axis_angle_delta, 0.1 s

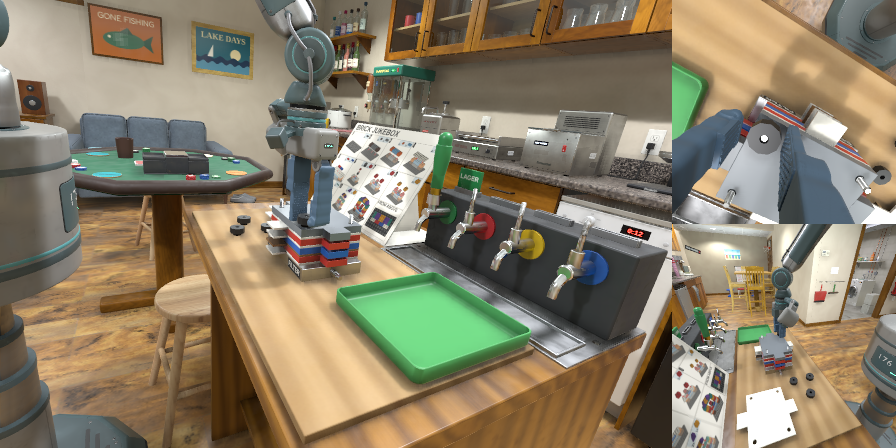R 506 -304 119, 0 -1 -100, -16 99 -1, 41. Camera 228 -828 295, 53 79 -30, 84 -53 10

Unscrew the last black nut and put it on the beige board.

position: 1.0 -0.1 0.0; rotation: 0.01 -0.01 -1.00 30.0
